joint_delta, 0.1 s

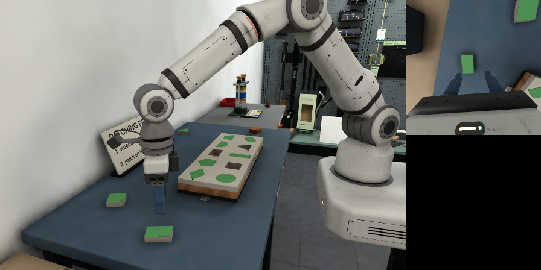R joints -37 39 86 0 55 16, 543 362 83, 0 -1 -100, 36 -93 1, 56. Torso joints 572. Base. Camera 294 863 420, 27 -91 -32, -96 -28 -1

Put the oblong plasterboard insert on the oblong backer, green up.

R488520481503494543500 B500500500
